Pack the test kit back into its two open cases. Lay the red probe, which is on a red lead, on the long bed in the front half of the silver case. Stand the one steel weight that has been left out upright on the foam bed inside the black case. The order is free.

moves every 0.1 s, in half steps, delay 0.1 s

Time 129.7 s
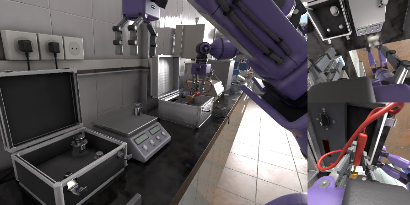C516 R569554510500600500581500442023e654488509 L488502393500600500553500585128e502467315

R503574501
R501556497
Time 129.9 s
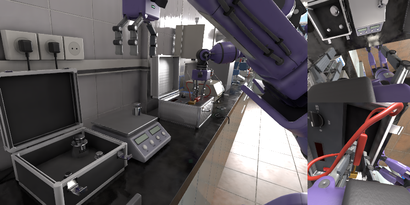C516 R571563511500600500585500447023e654489510 L488502393500600500553500585128e502467315

R499538498
R500524500
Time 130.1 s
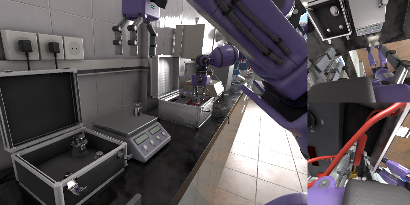C516 R571570511500600500585500447023e653490510 L488502393500600500553500585128e502467315

R501512502
hold
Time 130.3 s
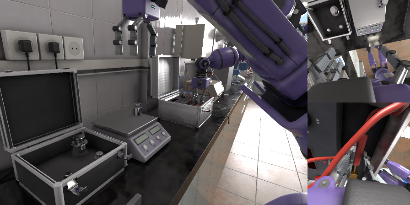C516 R571573511500600500585500447023e652490510 L488502393500600500553500585128e502467315

R500502500
hold
R500500500
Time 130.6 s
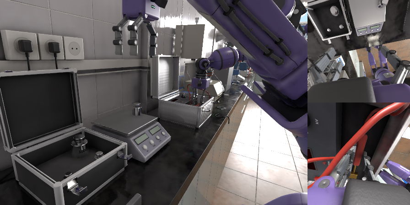C516 R571573511500600500585500447023e652490510 L488502393500600500553500585128e502467315

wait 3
R500500500500500500516
hold
hold
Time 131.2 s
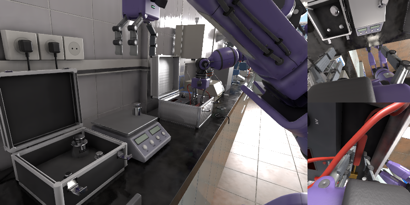C516 R571573511500600500585500447023e652490510 L488502393500600500553500585128e502467315

hold
hold
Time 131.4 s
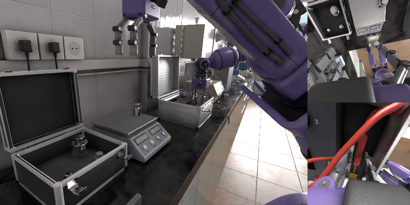C516 R571573511500600500585500447039e652490510 L488502393500600500553500585128e502467315

hold
hold
R500484500
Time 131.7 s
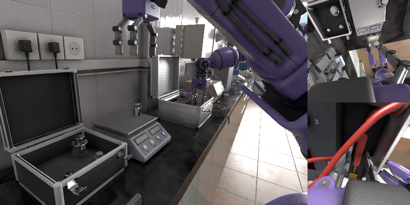C516 R571573511500600500585500447039e652490510 L488502393500600500553500585128e502467315

R500464500
R498436501
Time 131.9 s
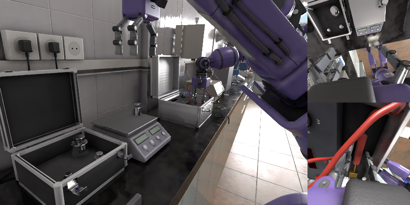C516 R571571511500600500585500447039e653490510 L488502393500600500553500585128e502467315

R499412498500500500538
R504400488
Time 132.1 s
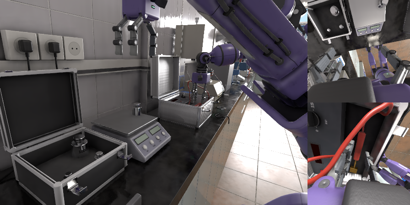C516 R570562511499600500585501447039e654489510 L488502393500600500553500585128e502467315

R510400476499500498540
R515408458499498498540
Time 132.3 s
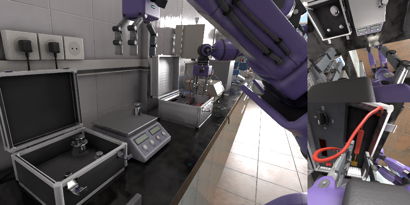C516 R571551510499600500585501447040e656489509 L488502393500600500553500585128e502467315

R521422445499500498540
R520442448501500497540
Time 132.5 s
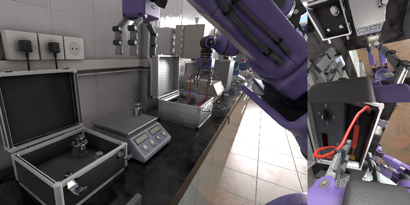C516 R573542504499600500585501447065e657488508 L488502393500600500553500585128e502467315

R515460461499500498540
R509478477499500498534
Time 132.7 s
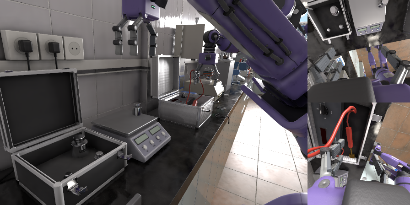C516 R575536499500600500585500447100e658488508 L488502393500600500553500585128e502467315

hold
hold
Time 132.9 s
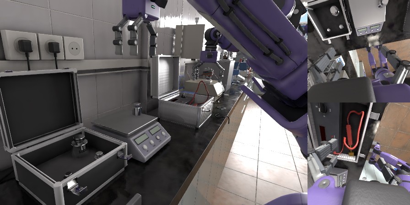C516 R576534497500600500585500447128e658488508 L488502393500600500553500585128e502467315

hold
hold
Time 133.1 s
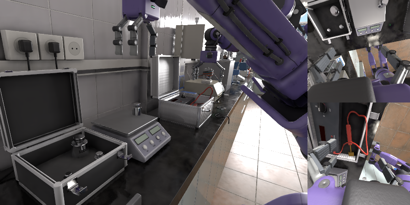C516 R576534497500600500585500447128e658488508 L488502393500600500553500585128e502467315

hold
hold
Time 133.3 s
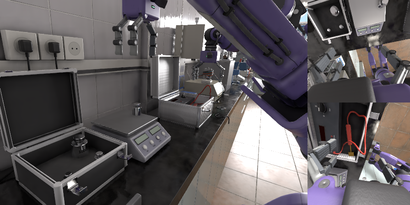C516 R576534497500600500585500447128e658488508 L488502393500600500553500585128e502467315

hold
L498510516500500500494
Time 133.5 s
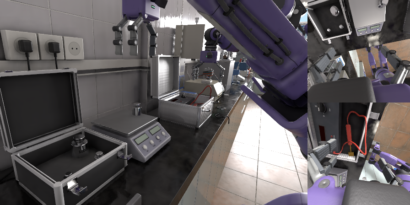C516 R576534497500600500585500447128e658488508 L488502393500600500553500585128e502467315

L496520534500500500481
L493534558
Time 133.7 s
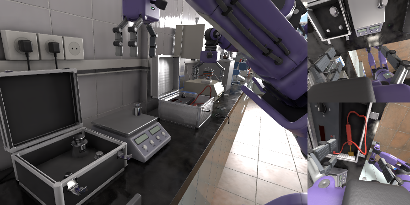C516 R576534497500600500585500447128e658488508 L488503395500600500553500585128e502467316

L492544573500500500467
L490550582
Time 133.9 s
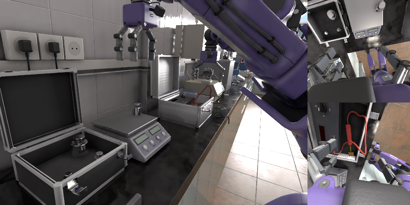C516 R576534497500600500585500447128e658488508 L487507402501600500553500585125e500467320

L490550584501500502461e483500572
L491552586e487500574
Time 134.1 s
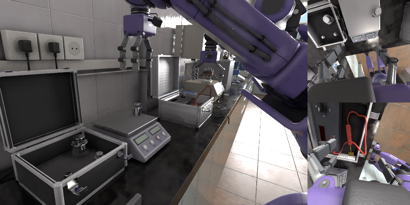C516 R576534497500600500585500447128e658488508 L486513412501600500553500585092e498468328

L491552586501500502484
L491554586
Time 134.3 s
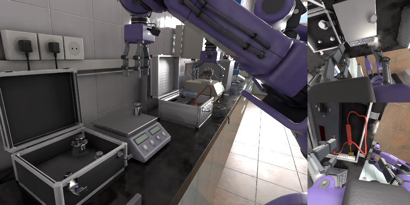C516 R576534497500600500585500447128e658487508 L485518421500600499553500585079e496468336

L490556584503500501489
L490560582
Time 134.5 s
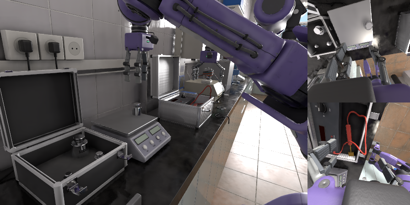C516 R576534497500600500585500447128e658488508 L484524431500600499553500585064e495469346

L492562578501500502500e497522574
L493566568e499524566
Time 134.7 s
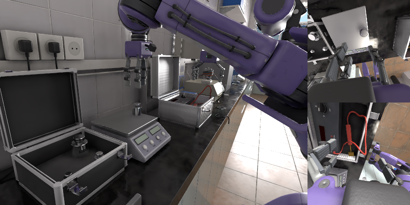C516 R576534497500600500585500447128e658488508 L483531440500600500553500585062e494472354

L493568553e498528550
L496558529
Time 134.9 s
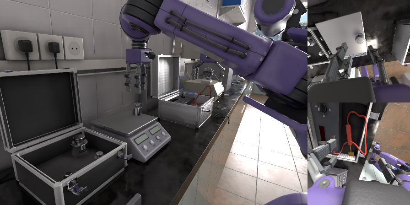C516 R576534497500600500585500447128e658488508 L482539447500600499553501585062e494475362

L497542509
L498520501
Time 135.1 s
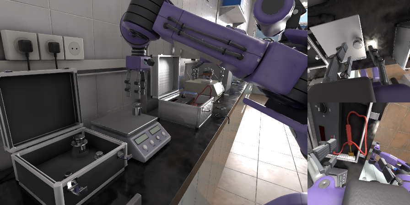C516 R576534497500600500585500447128e658488508 L482545449500600499553500585062e493478366

L500506500
hold
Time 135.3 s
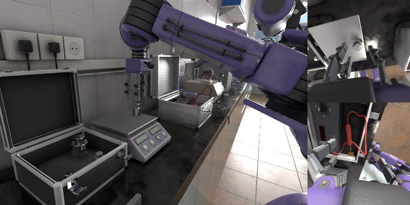C516 R576534497500600500585500447128e658488508 L481546449500600500553500585062e493479366

hold
L499520498
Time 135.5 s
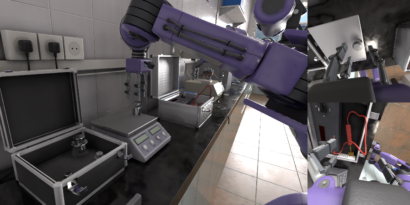C516 R576534497500600500585500447128e658488508 L482546449500600500553500585062e493479366

L500542500
L500562500499500498500
